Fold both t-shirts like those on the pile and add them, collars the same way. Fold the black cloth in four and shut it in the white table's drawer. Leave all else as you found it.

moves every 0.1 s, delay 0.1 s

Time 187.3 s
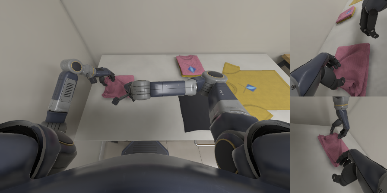C560 R478631320500600500449500586038t515521624i521573625m504573626r488574622l473576609e569588311 L438635351500600500429500430037t515479624i521428625m504427626r487426621l473425609e399614265 E500560

R500503504500507500500 L514500517500514500500e499484526
R500503507500509500500 L514500516501515500500
R500504507500510500500 L513499516501515500500
R501504507500510500500 L513499516500515500500
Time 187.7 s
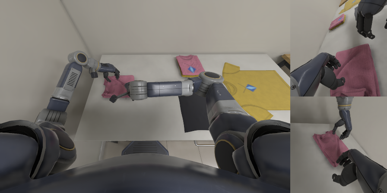C560 R477633323500600500460500592038t515521624i521573625m504573626r488574622l473576609e566589311 L444635358500600500415500448037t515479624i521428625m504427626r487426621l473425609e399608276 E500560

R501504507500510500500 L513499517500515500500
R501504507501510500500 L514499516500515500500
R500504507501510501500e492501501 L514499516501515500500
R500504507500510500500 L514499516501514500500
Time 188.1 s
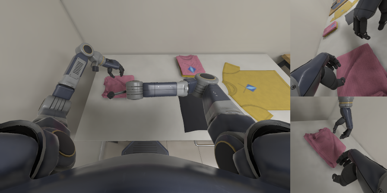C560 R477635326500600500475500597038t515521624i521573625m504573626r488574622l473576609e563591311 L450635366500600500405500469037t515479624i521428625m504427626r487426621l473425609e403601288 E500560

R500503507500510500500 L517501510500511500500
R501504507500510500500 L520503505500508500500
R501504507500510500500 L522504503500507500500
R500504507500510500500 L522503503501507500500
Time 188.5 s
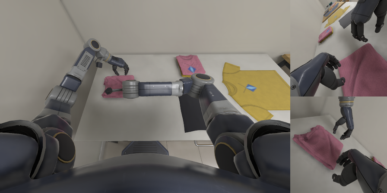C560 R477637330500600500490500599038t515521624i521573625m504573626r488574622l473576609e559592311 L457636371500600500401500485037t515479624i521428625m504427626r487426621l473425609e409597297 E500560

R500504507501510500500 L522503503501507500500
R501503507501510500500 L522504503500506500500
R500503505500508500500 L522504503500506500500
R500502503500505500500 L520504503500506500500e515492511
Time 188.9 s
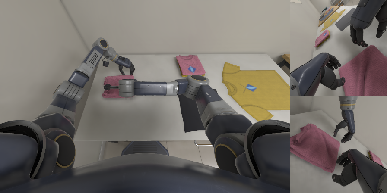C560 R477639334500600500505500600038t515521624i521573625m504573626r488574622l473576609e555593311 L467638373500600500400500495037t515479624i521428625m504427626r487426621l473425609e416595302 E500560

L513502501501504500500
R501499500
hold
hold
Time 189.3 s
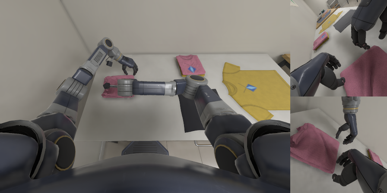C560 R477639334500600500508500600038t515521624i521573625m504573626r488574622l473576609e553594311 L471639374500600501400500500037t515479624i521428625m504427626r487426621l473425609e420593305 E500560

hold
hold
R500504499e500499500 L501504499
R499509499500501500500e499501499 L501508499499500500500
R499511500e499503499 L502510499
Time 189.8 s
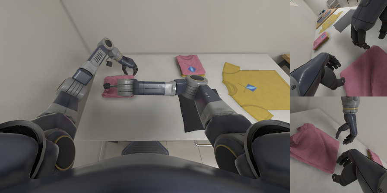C560 R477640334500600500508500600038t515521624i521573625m504573626r488574622l473576609e553594311 L471640374500600501400500499037t515479624i521428625m504427626r487426621l473425609e420593305 E500560

R499510500 L502510499
R499509500 L502510499
R499510500 L502509499
R499510500 L502509498
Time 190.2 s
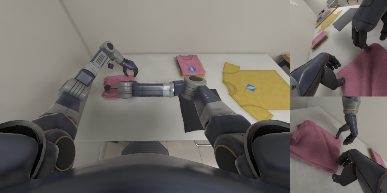C560 R476644335500600500509500600038t515521624i521573625m504573626r488574622l473576609e552595310 L471645374500600500400500500037t515479624i521428625m504427626r487426621l473425609e421595305 E500560

R499510499 L501510498
R498510499500500501500 L501510499
R499509500 L502509499
R500505500 L502505499
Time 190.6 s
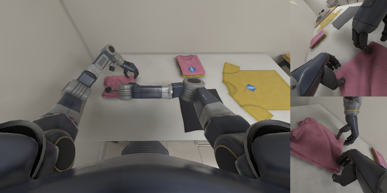C560 R475649335500600500508500600038t515521624i521573625m504573626r488574622l473576609e552597309 L472649374500600500400500500037t515479624i521428625m504427626r487426621l473425609e423596304 E500560

L501501499
hold
hold
R501501499 Lt499500501
L501501499
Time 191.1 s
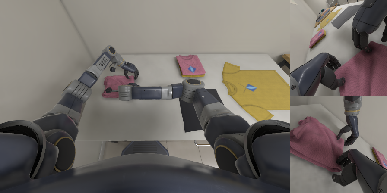C560 R475651335500600500508500600038t515521624i521573625m504573626r488574622l473576609e552598309 L472651374500600500400500499037t515480624i521428625m504427626r487426621l473425609e423597304 E500560

R501502499 L501502499
hold
hold
R500502499i501500500m499499499 L500502499
Lt500499499
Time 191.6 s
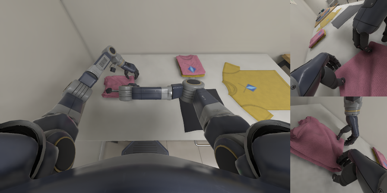C560 R475651335499600500508500600038t515521624i521573625m504573626r488574622l473576609e552598309 L472651374500600500400500499038t515480625i521428625m504427626r487426621l473425609e424597305 E500560

hold
R501502499
hold
Ri500501500
Rm500500501 L500502498
Lt499499500
R500502499i499501501m501501501
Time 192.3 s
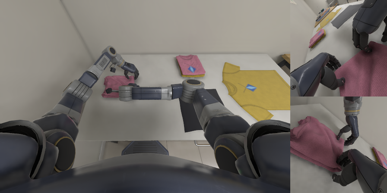C560 R475651336499600501509499600037t515521624i521573625m503573625r488574622l473576609e552598309 L472651374500600500400500499037t515480624i521428625m504427626r487426621l473425609e424597305 E500560

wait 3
Lt500499501
Rt500505500i500494500m500494500r500494500l500494500 Lt500496501i500503501m500506500r500505500l500505500
R501502500 L499502499t500495500
Ri501494499m500494499r500494500l500494500 L498502499t500494499i500504500m500506499l500505500
